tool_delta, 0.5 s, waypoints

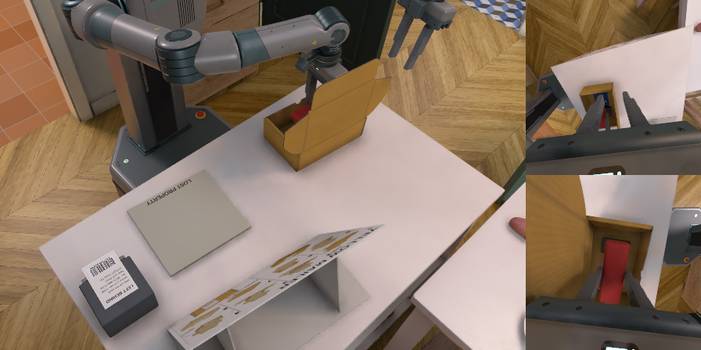R 170 907 908, 0 100 0, -57 0 82, 51. L 370 765 948, -17 98 -12, 57 0 -82, 45. Base. Camera 1021, 2 80 60, 100 -3 0

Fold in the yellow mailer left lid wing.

R500500549500500500494 L501498560500500499500 B500500500
